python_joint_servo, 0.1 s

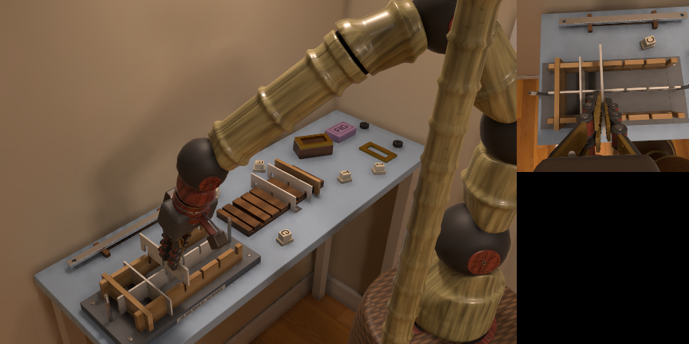R joints -66 -6 35 102 -26 37 65, 312 462 120, 34 13 -93, 35 -94 0, 3. Torso joints 138. Camera -440 662 834, 74 -37 -56, -44 -90 2
arm.servo_j([-1.160, -0.102, 0.604, 1.781, -0.459, 0.639, 1.141])
arm.gripper.move(0.003)
torso.move(0.138)

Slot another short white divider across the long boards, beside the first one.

arm.servo_j([-1.159, -0.099, 0.614, 1.783, -0.470, 0.623, 1.153])
arm.gripper.move(0.000)
